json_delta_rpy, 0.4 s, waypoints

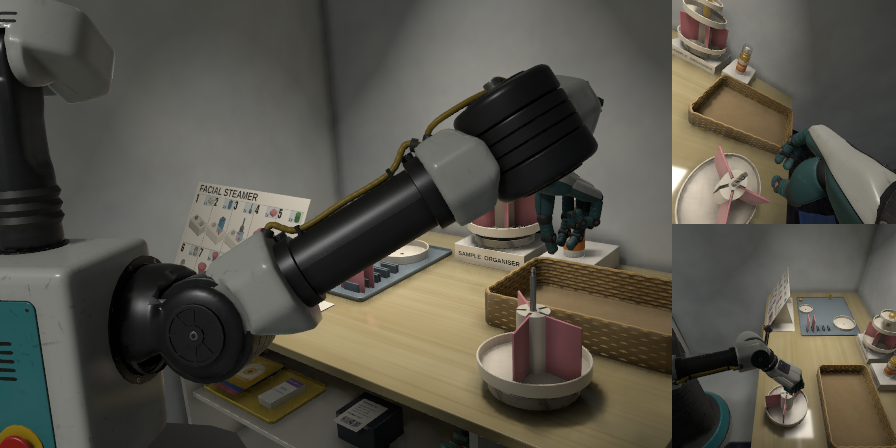R 497 -547 1065, 5 2 -100, 71 -70 3, 15, tips 15 32 124, 24 62 125, 6 62 125, -10 40 66, -22 39 60. Base. Camera -484 -446 1399, 93 24 -28, 22 -97 -9

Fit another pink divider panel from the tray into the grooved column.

{"arm": {"position": {"x": 0.8, "y": 1.2, "z": 0.3}, "rotation": {"roll": -0.1, "pitch": 0.1, "yaw": 0.0}, "thumb": {"thumb_x": -0.1, "thumb_y": -0.1, "thumb_z": 0.0}, "index": {"index_x": -0.8, "index_y": -0.4, "index_z": 0.1}, "middle": {"middle_x": -0.4, "middle_y": -0.2, "middle_z": 0.1}, "ring": {"ring_x": -0.1, "ring_y": 0.0, "ring_z": 0.1}, "little": {"little_x": 0.5, "little_y": 0.0, "little_z": -0.8}}, "base": {"forward": 37.6, "left": 19.1, "turn_left": 1.6}}
